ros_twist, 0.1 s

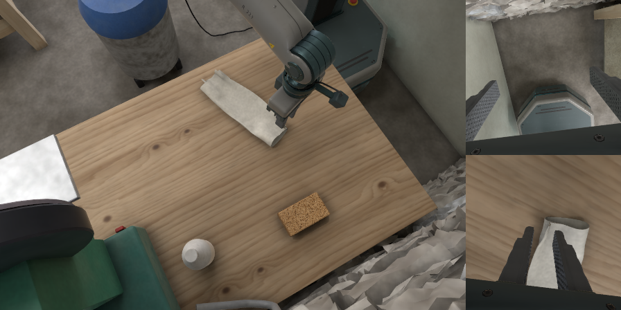R 433 -575 53, -1 0 -100, 32 -95 0, 28. L 673 -5 240, 0 0 -100, 0 -100 0, 128. Camera 649 -828 765, -26 12 -96, 47 88 -2

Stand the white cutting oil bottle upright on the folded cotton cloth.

right_twist: {linear: {x: 0.062, y: -0.124, z: 0.102}, angular: {x: -0.08, y: -0.51, z: -0.49}}
right_gripper: {position: 0.042}
left_twist: {linear: {x: 0.000, y: 0.000, z: 0.000}, angular: {x: 0.00, y: 0.00, z: 0.00}}
left_gripper: {position: 0.128}
